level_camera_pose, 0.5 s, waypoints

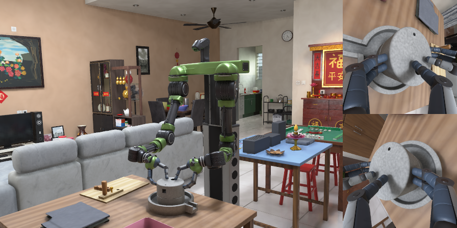R -72 560 1635, 44 69 -58, -85 53 0, 50, tips 0 -34 146, 12 33 145, -12 34 145. L 35 560 1598, -69 71 -17, -67 -52 54, 50, tips 0 34 146, 12 -33 146, -12 -34 146. Base. Camera 1502, 0 12 99, 100 3 0
R482640659544569442415553500050t500500500i500500500m500500500 L509640649431571483433448554050t500500500i500500500m500500500 B500500500

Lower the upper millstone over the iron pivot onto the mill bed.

R482639658546568443416555497013i500464489m500462489 L508639649429569485436446555021t500504500i500532491m500535490
